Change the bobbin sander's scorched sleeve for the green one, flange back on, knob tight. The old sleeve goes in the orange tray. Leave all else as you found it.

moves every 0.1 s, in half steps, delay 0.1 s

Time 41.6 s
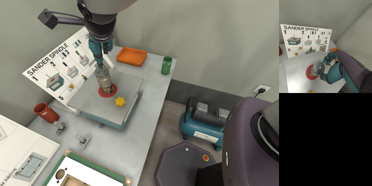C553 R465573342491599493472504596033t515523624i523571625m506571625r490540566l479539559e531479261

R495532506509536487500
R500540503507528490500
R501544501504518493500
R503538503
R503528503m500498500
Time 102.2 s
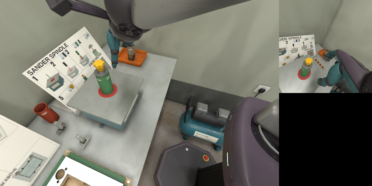C553 R484557331473595517494481598070t515504624i524590625m506589625r490540566l478539560e553473239

R529488486506490508500
R515494495504494504500
hold
R504500501
hold
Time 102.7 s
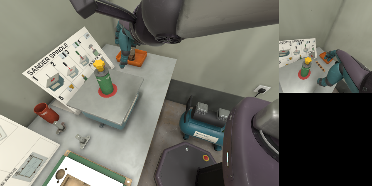C553 R489555329468593519489476597070t515504624i524590625m506589625r490540566l478539560e561472233

hold
hold
hold
hold
hold
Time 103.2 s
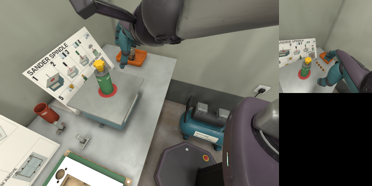C553 R489555329468593519489476597070t515504624i524590625m506589625r490540566l478539560e561472233

hold
hold
hold
hold
hold
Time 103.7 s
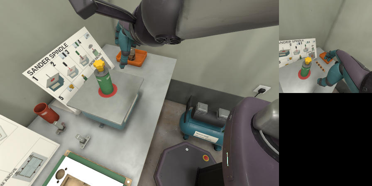C553 R489555329468593519489476597070t515504624i524590625m506589625r490540566l478539560e561472233

done
